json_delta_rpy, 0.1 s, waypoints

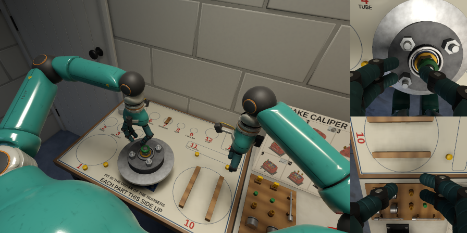R 420 -265 212, -1 0 -100, 100 3 -1, 28, tips 0 -23 145, 12 22 147, -12 22 146. L 398 69 169, 0 0 -100, 1 -100 0, 25, tips 0 22 146, 12 -20 146, -12 -21 146. Base. Camera 21 -227 710, 68 28 -67, 42 -91 5

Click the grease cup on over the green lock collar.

{"right": {"position": {"x": 0.4, "y": 0.4, "z": 0.3}, "rotation": {"roll": -0.6, "pitch": -0.6, "yaw": 0.4}, "grip": 0.21, "thumb": {"thumb_x": 0.0, "thumb_y": -0.1, "thumb_z": 0.0}, "index": {"index_x": 0.0, "index_y": 0.1, "index_z": -0.1}, "middle": {"middle_x": 0.0, "middle_y": -0.6, "middle_z": -0.1}}, "left": {"position": {"x": 20.0, "y": -0.7, "z": -0.4}, "rotation": {"roll": -0.1, "pitch": -0.3, "yaw": 22.7}, "thumb": {"thumb_x": 0.0, "thumb_y": -0.9, "thumb_z": -0.8}, "index": {"index_x": 0.0, "index_y": 0.0, "index_z": 0.2}, "middle": {"middle_x": 0.0, "middle_y": -0.3, "middle_z": 0.1}}, "base": {"forward": -0.2, "left": -0.2, "turn_left": 0.0}}
